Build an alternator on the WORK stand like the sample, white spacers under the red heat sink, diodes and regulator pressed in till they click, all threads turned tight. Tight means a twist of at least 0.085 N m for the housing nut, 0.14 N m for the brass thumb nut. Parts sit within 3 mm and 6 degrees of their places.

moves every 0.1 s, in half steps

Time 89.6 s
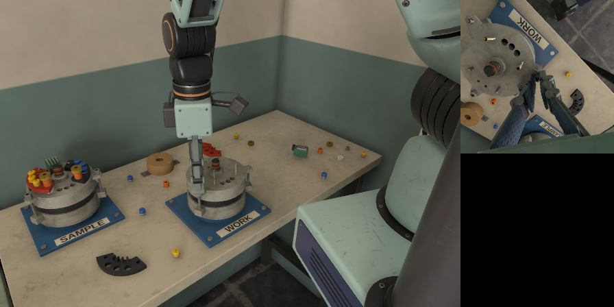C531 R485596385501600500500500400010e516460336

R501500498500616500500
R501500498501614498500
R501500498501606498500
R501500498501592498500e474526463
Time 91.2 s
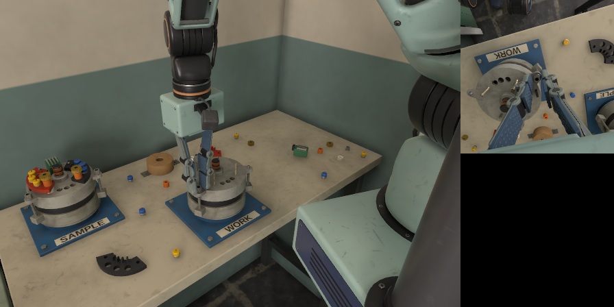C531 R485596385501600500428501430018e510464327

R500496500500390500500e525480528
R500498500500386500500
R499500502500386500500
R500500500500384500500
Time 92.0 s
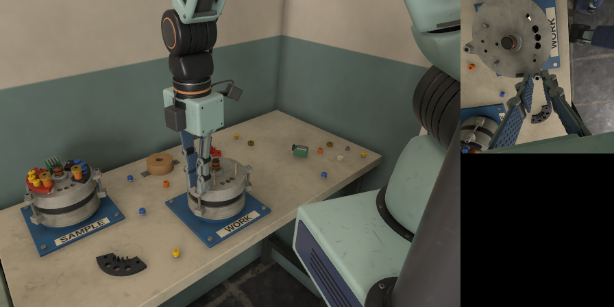C531 R485595385501600500578500437018e521457341

R500500500500384500500
R500500500500386500500
R502498501500386500500
R500498500498386499500
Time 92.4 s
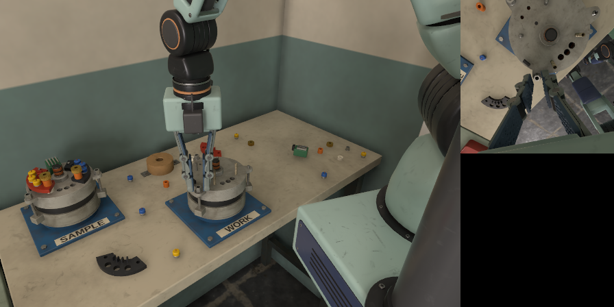C531 R485595385501600500598499518018e525455347

R500500500498384499500
R500502500500384500500
R500500500500386500500e512498519
R500500500500386500500
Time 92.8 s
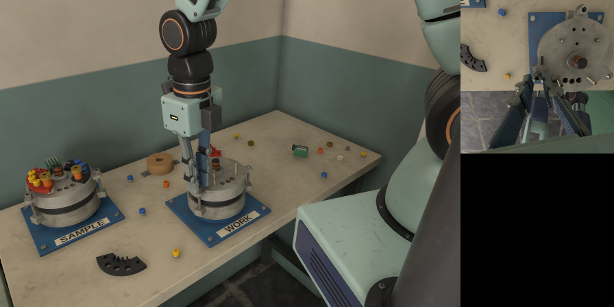C531 R485595384501600500550500587018e528455353

R500500500500386500500
R502500501498386499500
R500500500498384499500
R500500500500384500500
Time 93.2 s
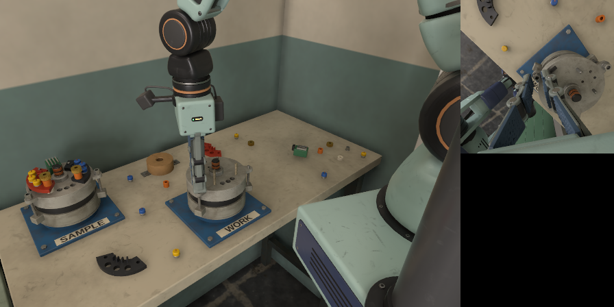C531 R484595384501600499467501595018e532455358

R500500500500384500500
R500500500500384500500
R500502500498386499500
R500502500498386499500
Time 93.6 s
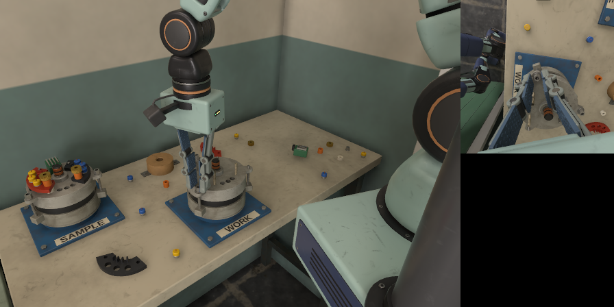C531 R484595384501600499407501537018e535455364

R500502500500388500500
R500504500500396500500e511504521
R500508500500410500482
R500506500500446500500
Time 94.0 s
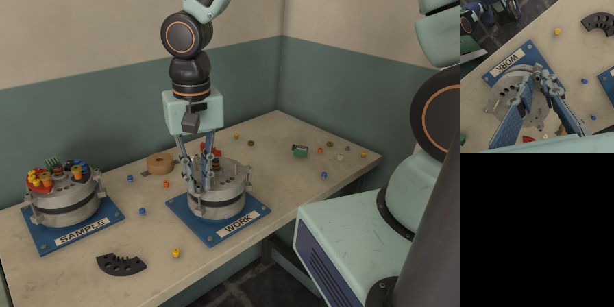C531 R484596384500600500408500462018e537457369

R500502500500480500500
hold
hold
hold
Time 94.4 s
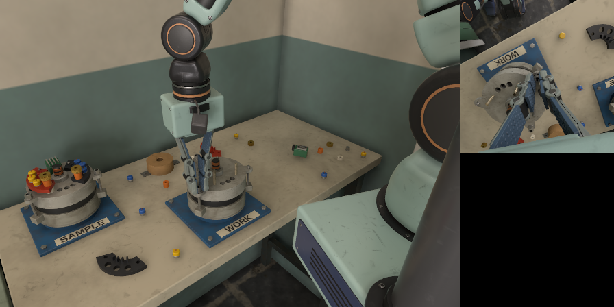C531 R484596384500600500412500453010e538457370

R501500498500508500500
R501500498500538500500
R501500498500574500500
R501500498500598500500
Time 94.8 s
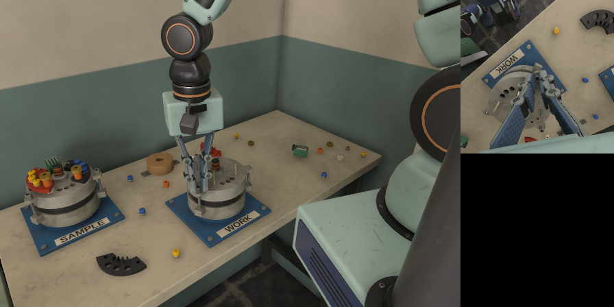C531 R484596384500600500402500480010e537457368

R501500498500610500500
R501500498500614500500
R501500498500616500500
R500500500500614500500e481496467
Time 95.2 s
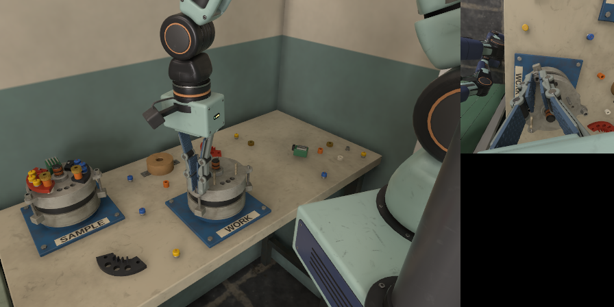C531 R484596384501600499420501560010e533456363

R500500500500614500500
R500500500502614501500
R500500500502616501500
R498500499500614500500
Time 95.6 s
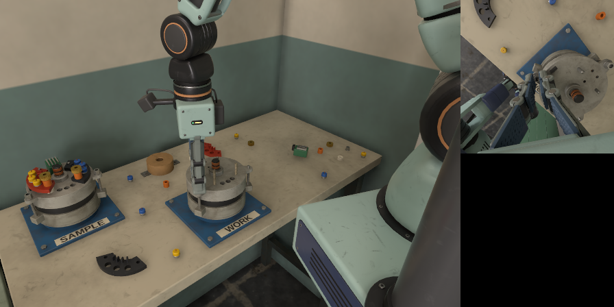C531 R485597384500600499492501600010e529455357

R498500499500616500500
R500500500500616500500
R500500500500616500500
R500500500500614500500
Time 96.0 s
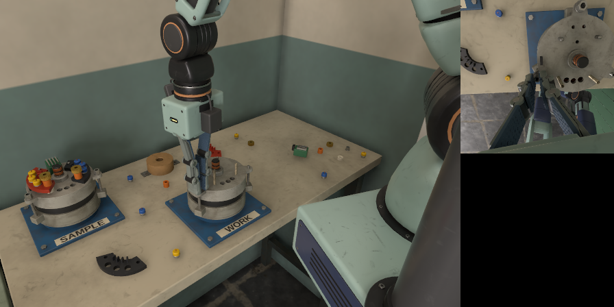C531 R485597384501600499570500571010e526456352

R500500500500616500500e478504467
R500500500501616498500
R500500500501614498500
R500500500500616500500
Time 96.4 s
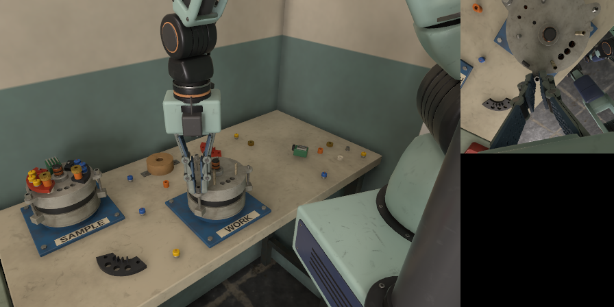C531 R485597385501600500600499493010e522457345

R500500500500616500500
R500500500501616498500
R500500500501616498500
R500500500501614498500
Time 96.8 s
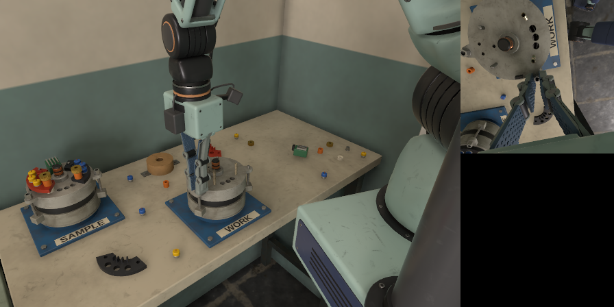C531 R485597385501600500559499420010e517459339

R500500500500614500500e475516461
R501500498500614500500
R501500498501614498500
R501500498501614498500
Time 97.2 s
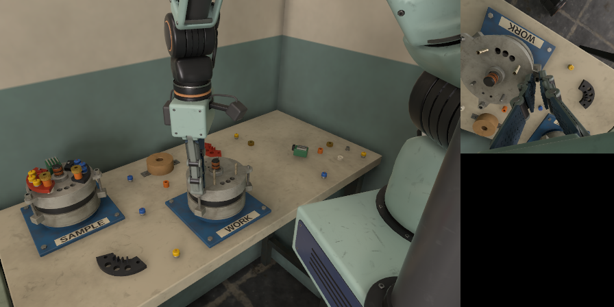C531 R485597385500600500477500403010e512462331

R501500498501612498500
R501500498501606498500
R501500498500592500500
R501500498500556500500
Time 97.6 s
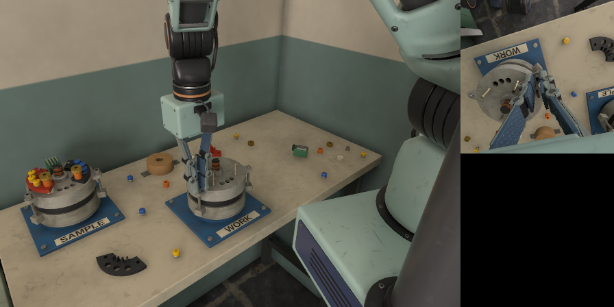C531 R485597385501600500417501445010e507467324

hold
hold
hold
R498500499500502500510
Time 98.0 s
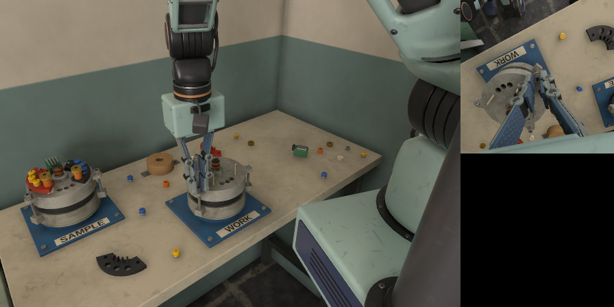C531 R485597385501600500412501452011e507467323

R498500499500502500507
hold
hold
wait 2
R502482501e504496490
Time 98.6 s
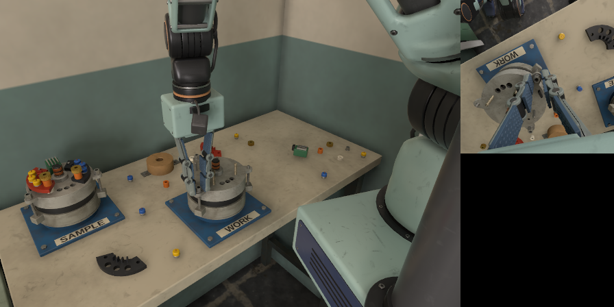C531 R485597385501600500412501453018e507467323

R502464501e508496476
R507442504500496500500e516492467
R519432514500492500507e517494468
R549456538501476498500e513488506
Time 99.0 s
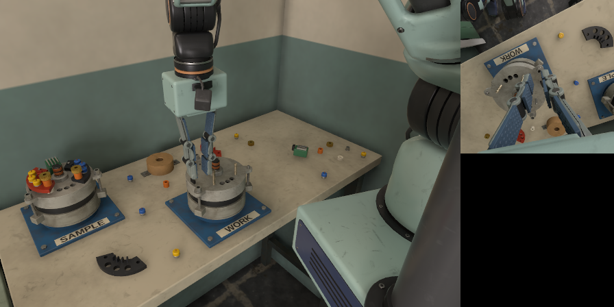C531 R487585386500600501413501451020e510466317

R579494563502460497500
R593512577502454497500
R597516575500452496500
R597518572502450497500
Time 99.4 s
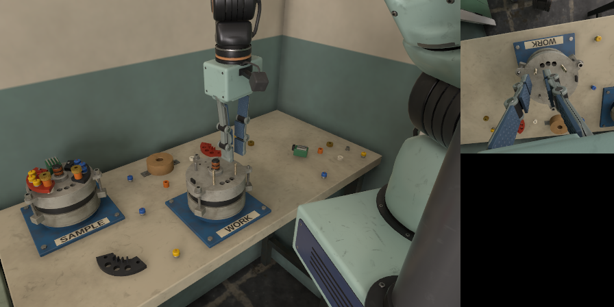C531 R505586401502600502433503426025e513461331

R594522575503450495500
R594524575503452495500
R593528574501452494500
R591530573500450496500
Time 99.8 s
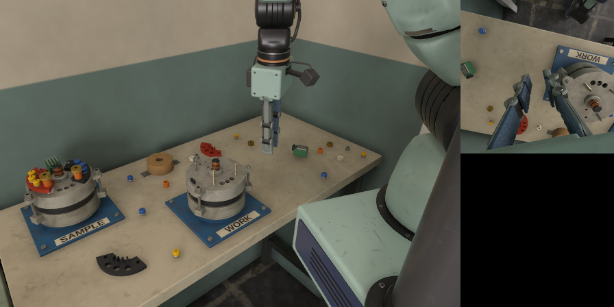C531 R525591417504600503464505407025e517461351

R591530573502450497500
R594530573503452495500
R596528574501452494500
R594530573501452494500
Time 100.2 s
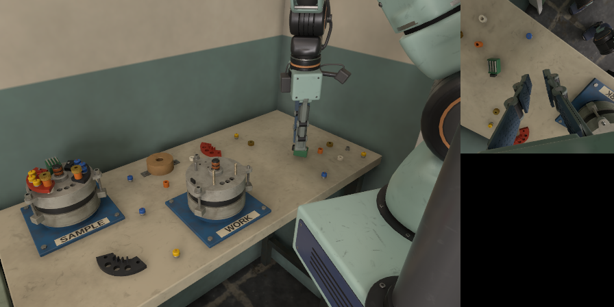C531 R545598433506600505500505400025e524464371

R593530574501452494500e545528580
R594530573501450494500e548530577
R594528573501450494500
R594528573501452494500
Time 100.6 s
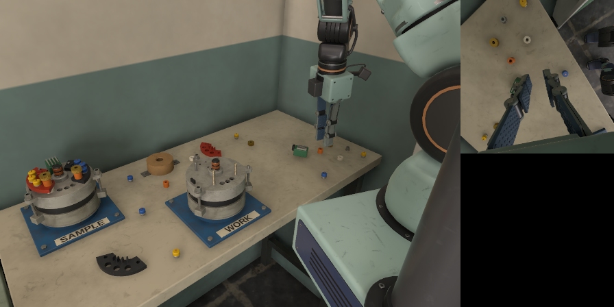C531 R565605449508599507536504407025e535471389

R594530573500452493500
R589530572500452493500
R582526565499456494500
R562518548500468496500
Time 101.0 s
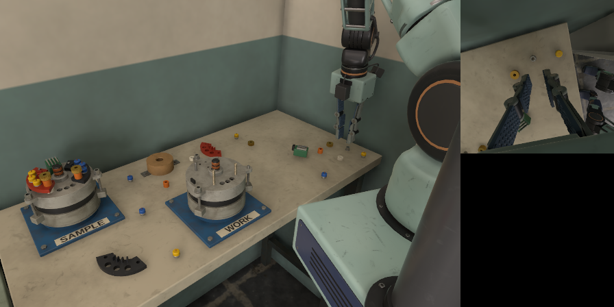C531 R584611464509599508566500425025e549479402

R538512530502480497500
R517504515
hold
hold
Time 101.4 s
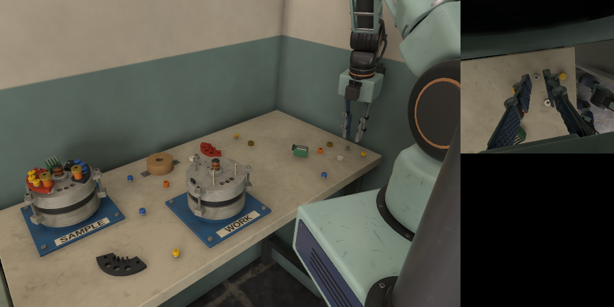C531 R590613468509599509572500431025e553482405

R498500499500500500500
hold
R500502500500498500500
R500504500500490500500
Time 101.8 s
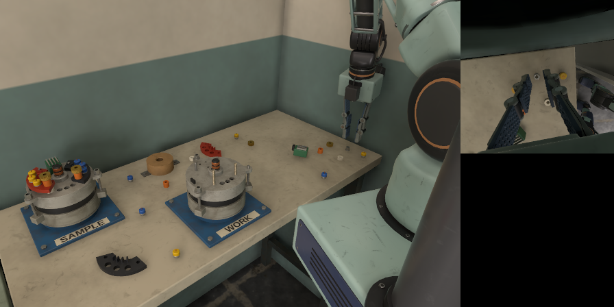C531 R589613468509599510574500432025e553482405

R498508499500480500500
R498512499500472500500
R496514500500466500500
R497516501500464500500
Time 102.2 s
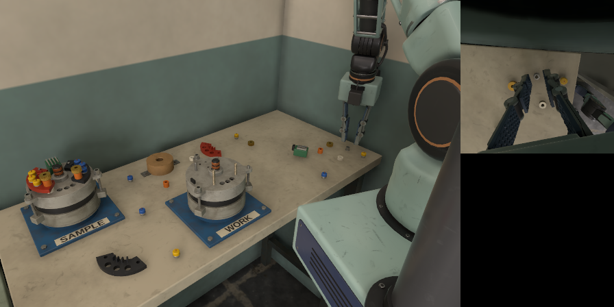C531 R589616468507599511587500450025e557481406

R496516500500464500500
R497516498500466500500
R498516499500470500500
R500520500500482500500
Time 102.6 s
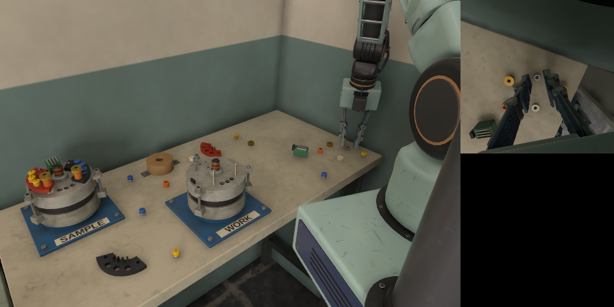C531 R588620468504599512596500472025e563482406

R499522502
R500514500
hold
hold
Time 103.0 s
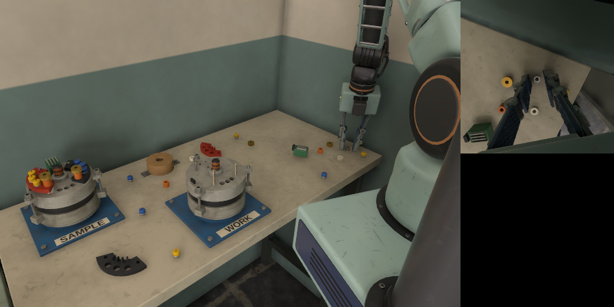C531 R588622468504599513596500472025e564483407

R500500500500500500475
hold
hold
hold
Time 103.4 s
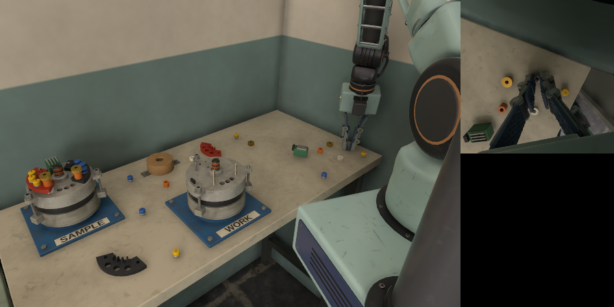C531 R588622468504599513596500472011e564483407

hold
hold
hold
hold
R498484499
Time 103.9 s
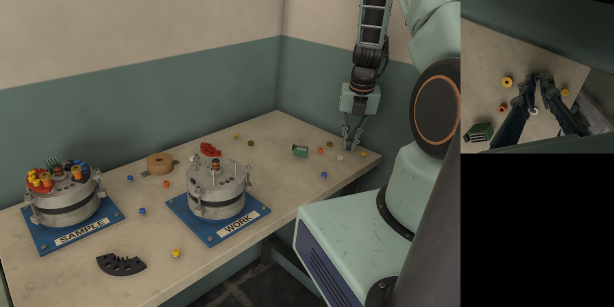C531 R588622468504599513596500472010e564483407

R492468495500494500500
R474464481498466496500
R456470465493436493500
R445474456490420489500
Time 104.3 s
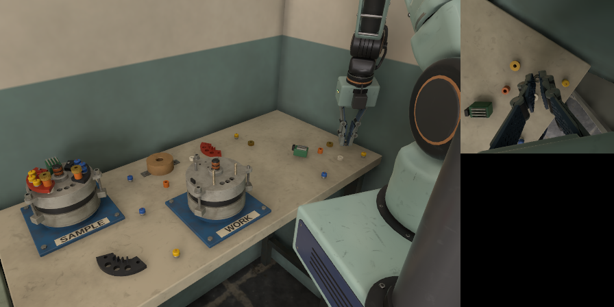C531 R583615464503599512600497497010e563477402

R441478454490416489500e479468470
R440480453489414491500
R441480454488414493500
R441480454488412493500
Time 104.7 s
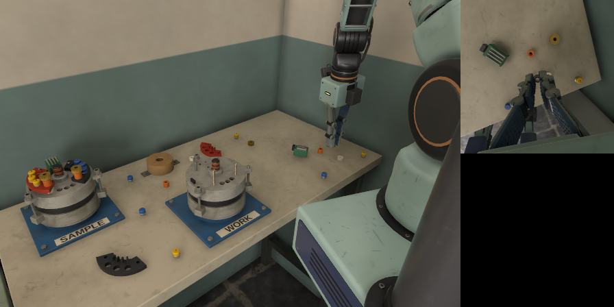C531 R570610454504600507581492558010e559470396

R443480455490414494500
R441482454489414495500
R441482454490416496500
R441480454489414498500
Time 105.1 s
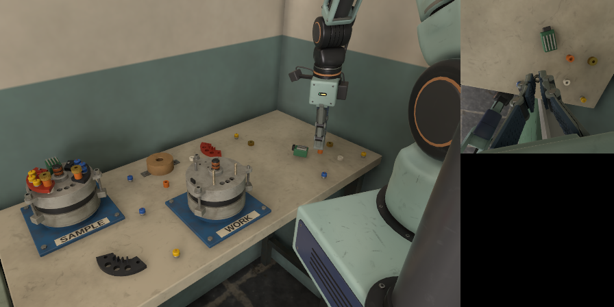C531 R557606444505600503529496596010e559464390

R441480454489414498500
R441480454489414498500
R441480454488414500500
R441480454488414500500
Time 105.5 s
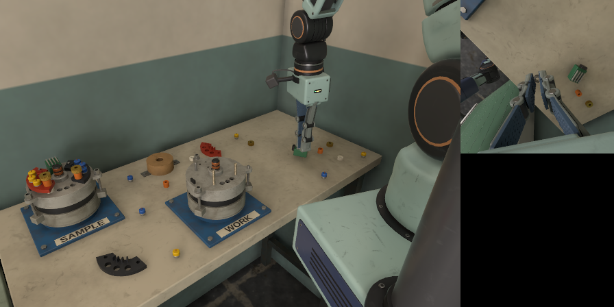C531 R544602434506600499464503593010e559460384

R441482454487416502500
R440482453487414502500
R441480454488414504500
R441480454488414504500e497492489
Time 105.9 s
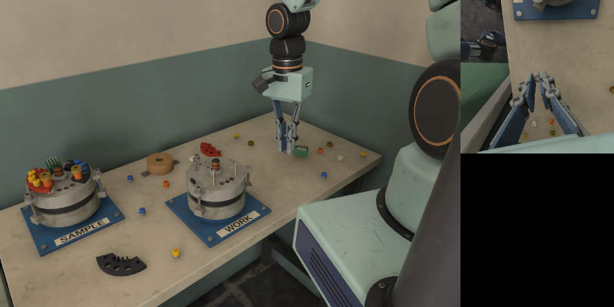C531 R532597424506600495416508553010e559458381

R441480454487414506500
R440482453487414506500
R441482454489414507500
R441482454488414509500
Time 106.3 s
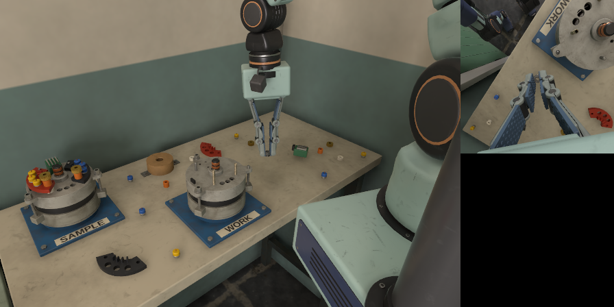C531 R519593413507599491401506491010e559457380

R445484456488418509500
R458500469491444506500
R476516482495472504500
R488514493
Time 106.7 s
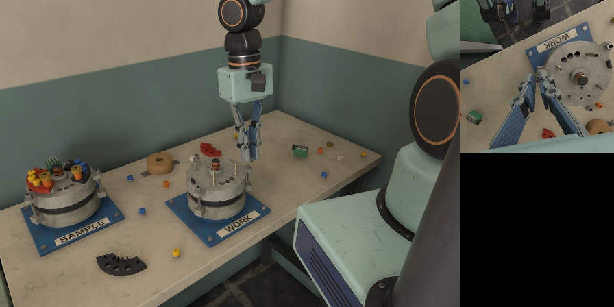C531 R510592406507599487414500450010e558459383

R497506498499498502500
hold
hold
R502506501
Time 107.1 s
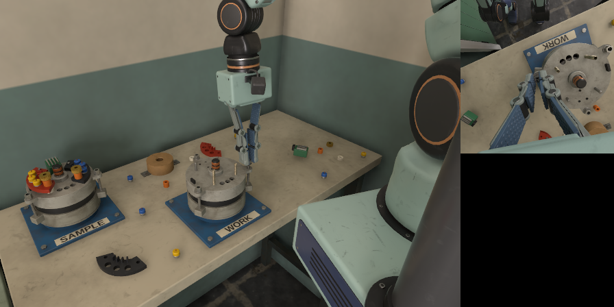C531 R509593406507599487414499449010e558460384

R502510501500502500500
R500512500
R500510500500506500500
R500506500500536500500
